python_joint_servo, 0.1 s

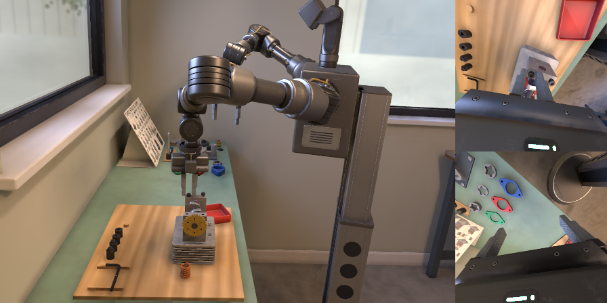R joints 120 32 -113 124 -71 17 -67, 446 -218 1146, 0 0 -100, -92 39 0, 110. L joints 110 49 -124 124 -67 1 -86, 429 337 1035, 0 0 -100, -92 -40 0, 21. Torso joints 849. Base. Camera 88 1431 1533, 19 -93 -30, -97 -22 6
right.servo_j([2.092, 0.561, -1.971, 2.157, -1.237, 0.301, -1.177])
right.gripper.move(0.110)
left.servo_j([1.921, 0.855, -2.167, 2.161, -1.173, 0.009, -1.493])
left.gripper.move(0.021)
torso.move(0.849)
base.move(0.000, 0.000, 0.000)

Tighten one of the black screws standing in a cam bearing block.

right.servo_j([2.090, 0.560, -1.972, 2.157, -1.236, 0.298, -1.176])
left.servo_j([1.923, 0.854, -2.177, 2.162, -1.166, 0.006, -1.346])
left.gripper.move(0.000)
torso.move(0.850)
